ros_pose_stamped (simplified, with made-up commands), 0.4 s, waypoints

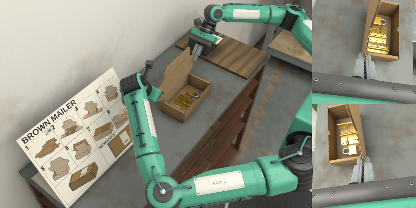R 646 -82 950, -1 65 -76, 100 3 1, 2. L 638 194 953, 2 -66 -75, -100 -2 -1, 2. Base. Camera 84 925 1891, 41 -54 -74, -79 -61 0
right_pose: {position: {x: 0.6459, y: -0.0824, z: 0.9495}, orientation: {x: -0.653, y: -0.673, z: -0.245, w: 0.248}}
right_gripper: {position: 0.0020}
left_pose: {position: {x: 0.6383, y: 0.1943, z: 0.9530}, orientation: {x: 0.667, y: -0.656, z: 0.256, w: 0.243}}
left_gripper: {position: 0.0020}
base: {forward: 0.0000, left: 0.0000, turn_left: 0.000}

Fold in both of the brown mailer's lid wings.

right_pose: {position: {x: 0.6288, y: -0.0766, z: 0.9495}, orientation: {x: -0.765, y: -0.540, z: -0.294, w: 0.192}}
right_gripper: {position: 0.0002}
left_pose: {position: {x: 0.6233, y: 0.1891, z: 0.9530}, orientation: {x: 0.773, y: -0.524, z: 0.303, w: 0.189}}
left_gripper: {position: 0.0001}
base: {forward: 0.0001, left: -0.0006, turn_left: 0.000}
